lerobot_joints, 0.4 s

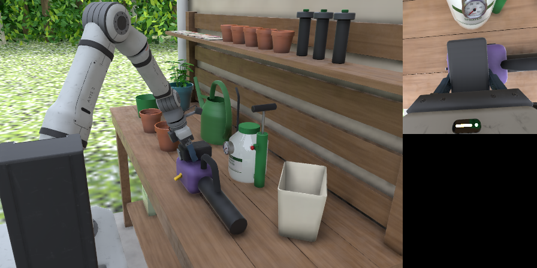R joints 50 28 113 -30 26 65, 370 -447 122, 0 -34 -94, -100 -1 0, 75. Torso joints 591. Camera -747 -55 637, 87 -34 -35, -37 -93 0
{"j1.pos": 50.2, "j2.pos": 28.0, "j3.pos": 113.2, "j4.pos": -29.8, "j5.pos": 26.0, "j6.pos": 64.7, "grip.pos": 68, "t1.pos": 591.2}

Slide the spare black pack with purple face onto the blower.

{"j1.pos": 50.5, "j2.pos": 28.4, "j3.pos": 112.7, "j4.pos": -29.8, "j5.pos": 26.0, "j6.pos": 64.9, "grip.pos": 59, "t1.pos": 591.0}
